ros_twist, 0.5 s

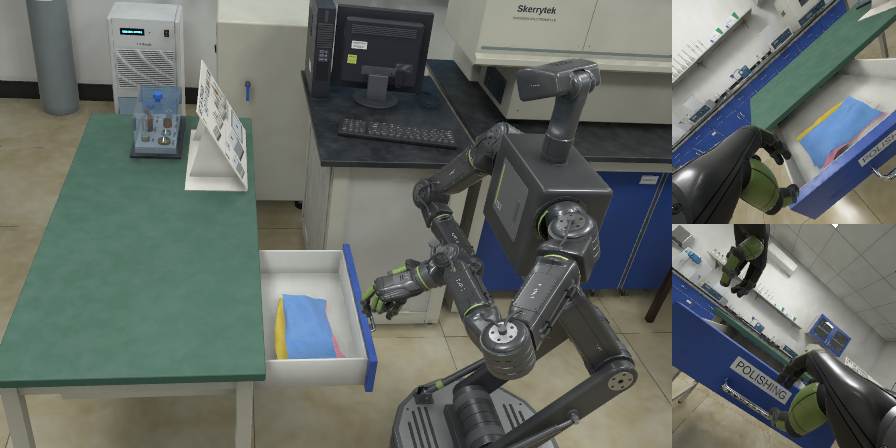R 322 -73 763, 73 2 -68, 68 2 73, 34, tips 15 22 124, 24 72 126, 7 71 125, -10 40 66, -21 40 59. L 407 122 866, 19 -3 -98, -97 12 -19, 35, tips 14 -22 124, 23 -72 125, 7 -71 125, -10 -40 66, -21 -39 60. Base. Camera 757 1335 1918, -15 -82 -55, -99 12 9

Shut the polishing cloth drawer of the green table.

right_twist: {linear: {x: 0.031, y: 0.033, z: -0.066}, angular: {x: 0.01, y: -0.32, z: -0.02}}
right_gripper: {position: 0.034}
right_thumb: {thumb_x: 0.000, thumb_y: 0.000, thumb_z: 0.000}
right_index: {index_x: 0.000, index_y: 0.000, index_z: 0.000}
right_middle: {middle_x: 0.000, middle_y: 0.000, middle_z: 0.000}
right_ring: {ring_x: 0.000, ring_y: 0.000, ring_z: 0.000}
right_little: {little_x: 0.000, little_y: 0.000, little_z: 0.000}
left_twist: {linear: {x: 0.000, y: 0.000, z: 0.000}, angular: {x: 0.00, y: 0.00, z: 0.00}}
left_gripper: {position: 0.035}
left_thumb: {thumb_x: 0.000, thumb_y: 0.000, thumb_z: 0.000}
left_index: {index_x: 0.000, index_y: 0.000, index_z: 0.000}
left_middle: {middle_x: 0.000, middle_y: 0.000, middle_z: 0.000}
left_ring: {ring_x: 0.000, ring_y: 0.000, ring_z: 0.000}
left_little: {little_x: 0.000, little_y: 0.000, little_z: 0.000}
cmd_vel: {linear: {x: 0.000, y: 0.000}, angular: {z: 0.000}}
